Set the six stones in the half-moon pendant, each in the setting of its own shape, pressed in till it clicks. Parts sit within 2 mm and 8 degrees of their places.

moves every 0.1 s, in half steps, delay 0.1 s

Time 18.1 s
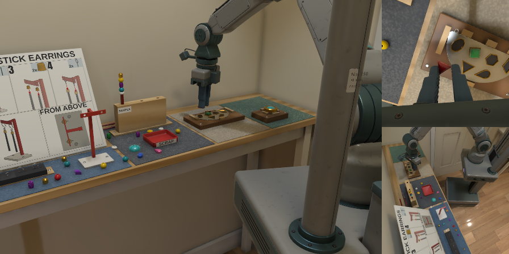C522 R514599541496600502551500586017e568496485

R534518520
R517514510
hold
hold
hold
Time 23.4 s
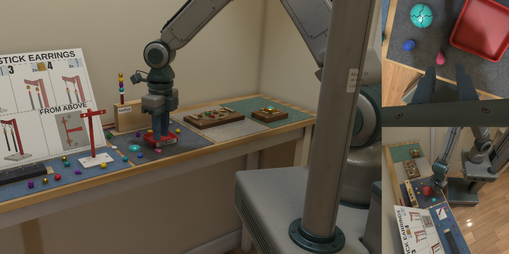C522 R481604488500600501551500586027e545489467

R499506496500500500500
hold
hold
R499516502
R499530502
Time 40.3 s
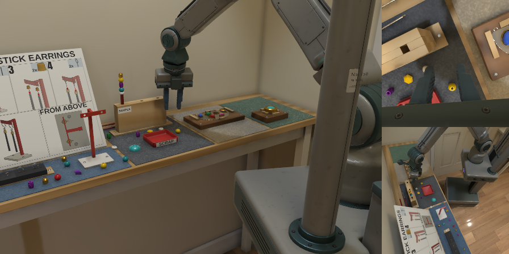C522 R485598533494598520598501522030e544494472

R435528456514506507500e450508467
R455534470512504505500
R476532485507502504500
R490520494
hold
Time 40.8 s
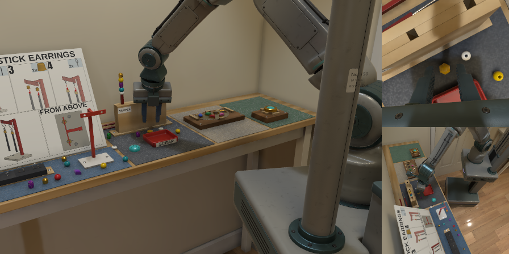C522 R471605523491595531598503518030e532495464

R500500500502500500500
hold
R500500500500500500500
R502502500
R502514500498500499500
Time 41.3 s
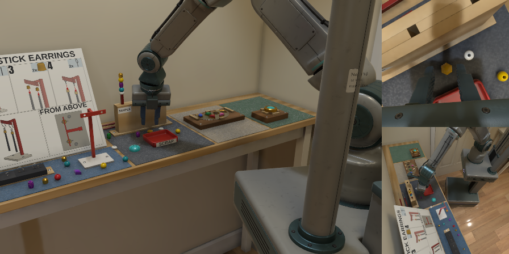C522 R470606523491594532598504518030e531496464

R500528498497502495500
R500534500
R500528498
R500516500
hold
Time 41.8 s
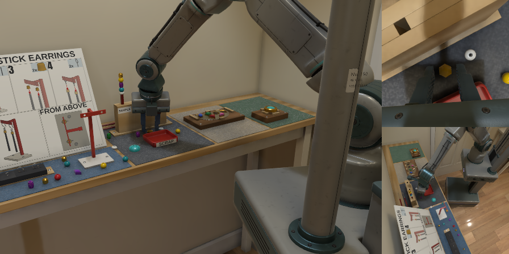C522 R470612522493595530599502517030e528500465

hold
R500500498500500500470
hold
hold
hold
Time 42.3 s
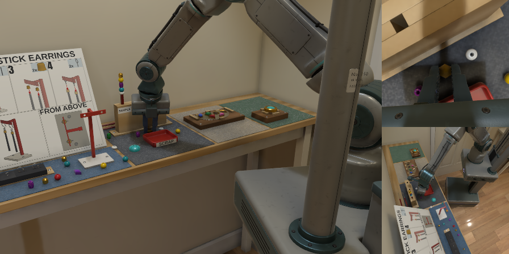C522 R470613522493595530599502517016e528500465

R502496500
R502486500
R502472501
R515456511500498500500
R533446523
R562448540500498500500
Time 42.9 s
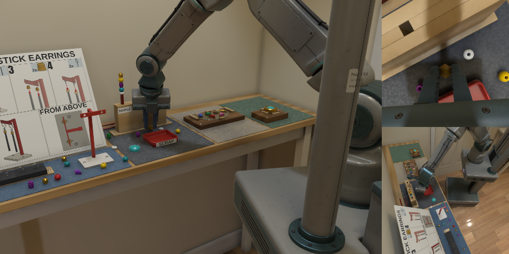C522 R470610522493595530599502517016e531497465

R581458552500496500500
R591472560
R594480561500498498500
R594488561500498498500
R594492561500496498500
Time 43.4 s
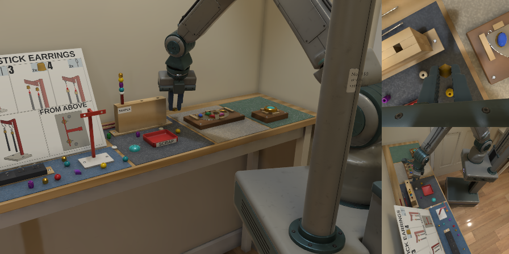C522 R491598536493595530598501520016e546490469

R596498562
R594504561502498500500
R586510557502496500500e555508531
R576514549
R557518537
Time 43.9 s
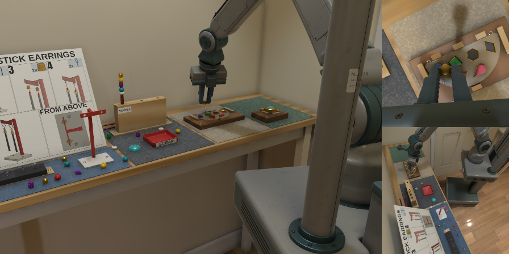C522 R514598550493595530598501522016e561490476

R534520522
R517516510
hold
hold
hold
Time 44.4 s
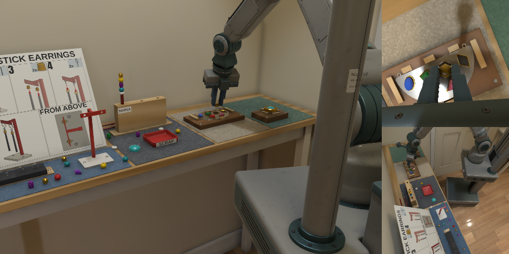C522 R525602557492595530597501523016e566492480

hold
R498516500500498500500
R498532500
R498534500
R500524500
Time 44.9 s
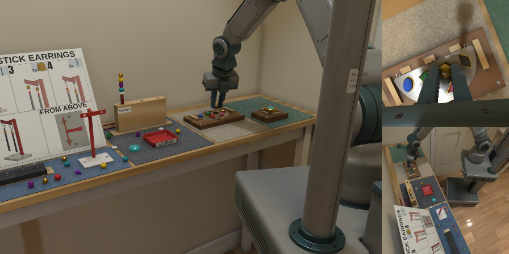C522 R524605557492595530597501524016e565494482

R502512500
R502508500500500500510
R500504500500500500505
R500502502498500499500
R502498501489500497500
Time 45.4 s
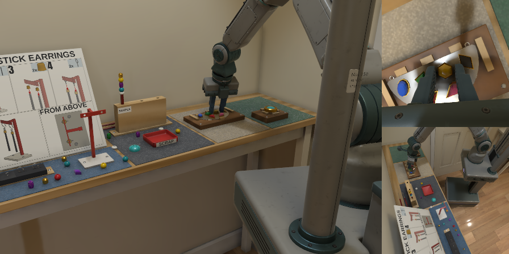C522 R524609557492595530597501524026e564495483

R500496502478500493500
R500496502473500492500
R500500500471500493500
R500500498472500495500
R500500498474500494500
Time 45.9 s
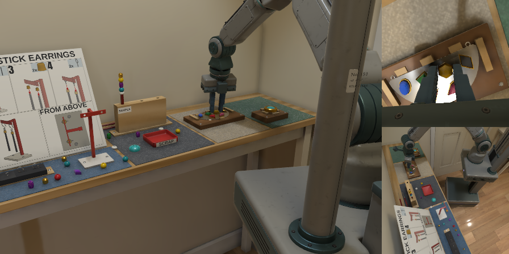C522 R524609557497599515597500524021e566501489

R500500500484500496500
R500502500
hold
hold
R500500500500500500479
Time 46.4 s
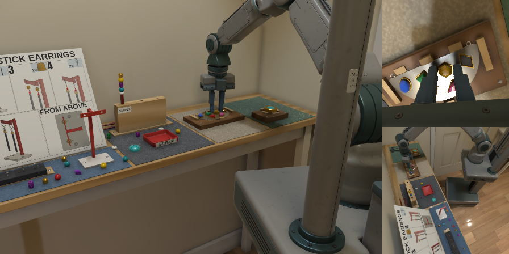C522 R524609557500600500597500524021e565507492

hold
hold
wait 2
R500506500
R500514500
R500518500
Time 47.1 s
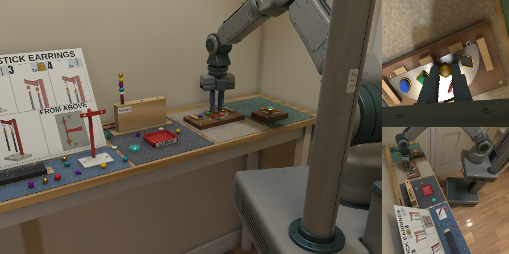C522 R524609557500600500597500524016e565507492

R500522500
R500524500
R500520500
R500506500
R500494500
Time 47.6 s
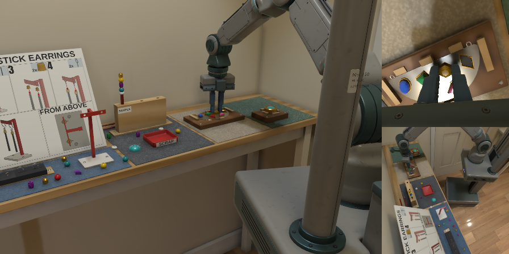C522 R524609557500600500597500524016e565507493

R500492500
hold
hold
hold
R500500498
R501502498
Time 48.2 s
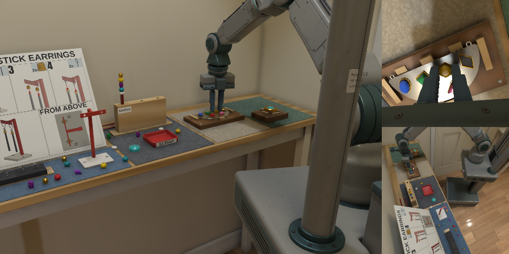C522 R524608557500600500597500524016e565506492

R501504498500502500500
R500506498500502500510
R500504498500500500505
hold
hold
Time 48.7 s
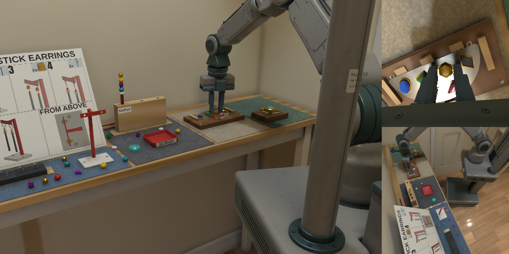C522 R524609557500600500597500523021e565507492

R500498500
R500486500
R497472497500500500504
R487462483500498500500
R473458466
R455464443500496498500
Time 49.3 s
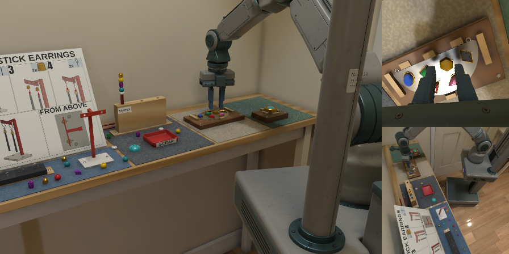C522 R523604556500600500597500524025e565504490

R440472426501494498500
R435480415502494500500e478462460
R437484413502496500500e478466462
R441486414500496498500
R439488412500494498500
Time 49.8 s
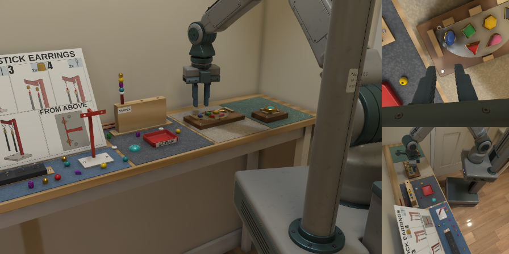C522 R509597537501600502596499528025e560494480

R439490412502494500500
R441490412502494500500
R441490412
R441490412500496500500
R443490411500494498500
